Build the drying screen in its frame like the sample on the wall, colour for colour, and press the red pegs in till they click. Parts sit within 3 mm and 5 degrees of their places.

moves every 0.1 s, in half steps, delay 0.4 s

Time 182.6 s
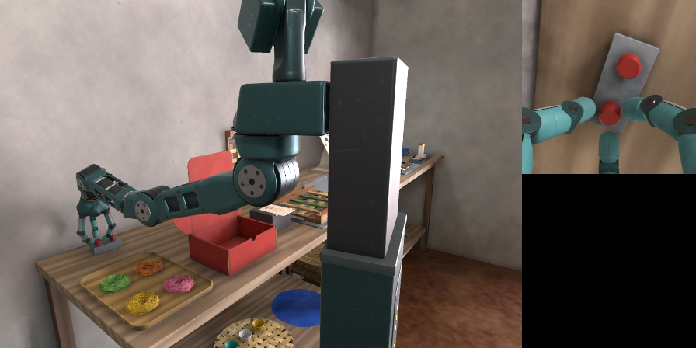C513 R363612508493599510554512417027t500478653i519511652m481511653e432568454

Rt500503500i498499500m503498500
Rt500506500i496498500m505497500
hold
Rt500506500i496497500m505497500
Rt500506500i496497500m505497500
Rt500501500i495497500m501500500
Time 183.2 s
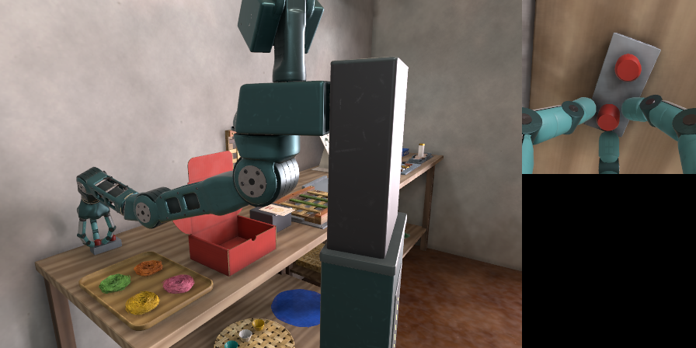C513 R363613508493599510554512417023t500480653i518510653m483510653e432568454

Rt500509495i490494494m511494493
Rt500524485i472484478m529483477
Rt500530480i466480470m536479469
Ri467481472m534480471
Rt500528482
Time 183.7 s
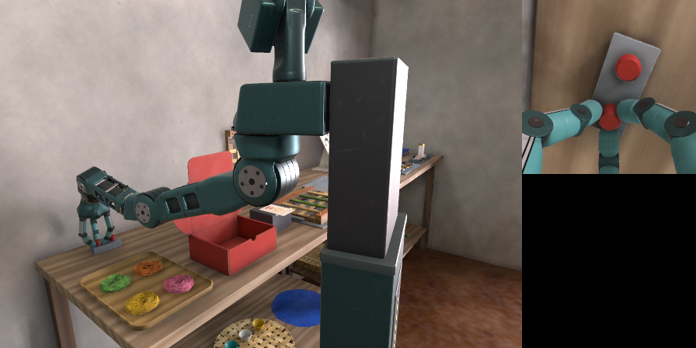C513 R363612508493599510554512417015t500484653i514508653m486508653e432568454

hold
hold
R500492500
R500480500
R500454500
R500430500
